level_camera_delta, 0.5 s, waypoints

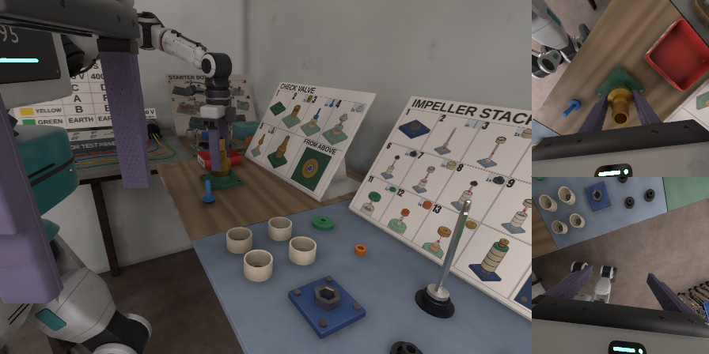R -120 104 181, 0 100 0, 3 0 -100, 128. L -123 271 759, 0 100 0, 23 0 97, 56. Base. Camera 330, 1 38 93, 100 -2 0

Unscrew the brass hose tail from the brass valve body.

L500500500500437500485 B500500500
